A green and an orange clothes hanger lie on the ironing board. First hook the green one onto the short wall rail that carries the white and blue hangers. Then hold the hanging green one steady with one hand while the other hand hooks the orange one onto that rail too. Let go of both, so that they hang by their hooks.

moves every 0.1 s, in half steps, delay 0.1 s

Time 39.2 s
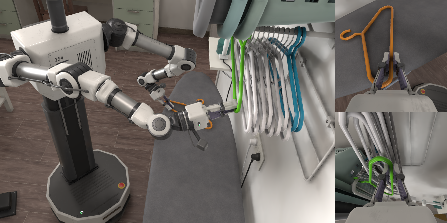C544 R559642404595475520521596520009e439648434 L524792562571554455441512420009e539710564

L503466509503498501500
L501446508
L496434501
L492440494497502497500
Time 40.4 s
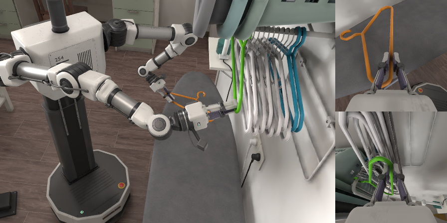C544 R559642404595475520521596520009e439648434 L524776561571554455440512421009e538690592

hold
hold
L497498503
hold
hold
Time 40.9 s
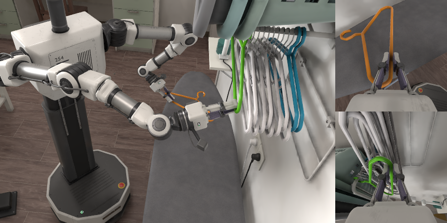C544 R559642404595475520521596520009e439648434 L524776562571554455440512421009e538690592

L498498501
hold
hold
L500488487503504495500
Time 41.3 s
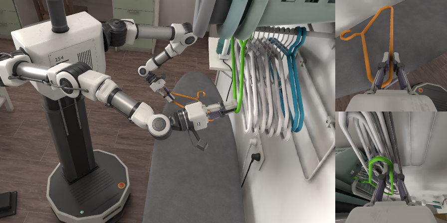C544 R558642404595475520521596520009e439647434 L524776562571554455440512421009e538690593

L505476471506512492500
L513470451506520485500
L520468434506528479500
L525468424504532475500
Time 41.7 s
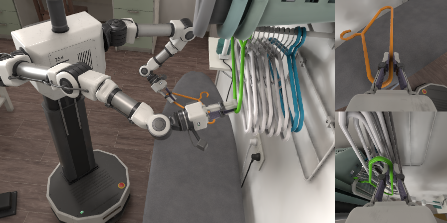C544 R558642404595475520521596520009e439648434 L527772555570550450434519427009e537686597

L528466421504532473500
L528462421502530470500
L526458420501528470500
L525452418500526468500
